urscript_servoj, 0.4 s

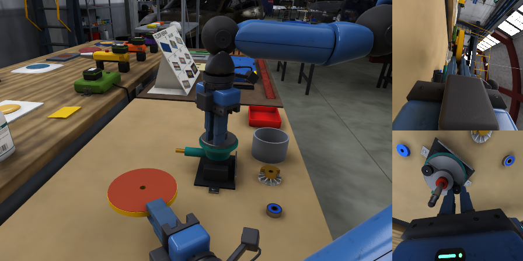R joints -25 19 75 0 -94 -35, 508 -14 121, 0 0 -100, -87 49 0, 17. L joints 29 9 39 107 -72 -45, 523 230 95, 80 -59 0, 0 0 100, 10. Torso joints 845. Base. Camera 336 523 416, 34 -83 -44, -92 -39 1
servoj([-0.4412, 0.3307, 1.3148, -0.0008, -1.6432, -0.6175]) # right
rq_move(209) # right
servoj([0.5076, 0.1521, 0.6811, 1.8702, -1.2604, -0.7847]) # left
rq_move(227) # left
set_torso([0.845])
set_base([0.000, 0.000, 0.0000])

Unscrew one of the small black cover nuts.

servoj([-0.4465, 0.3207, 1.3288, 0.0001, -1.6471, -1.0342]) # right
rq_move(223) # right
servoj([0.5073, 0.1527, 0.6792, 1.8727, -1.2624, -0.7867]) # left
rq_move(255) # left
set_base([0.000, 0.000, -0.0001])
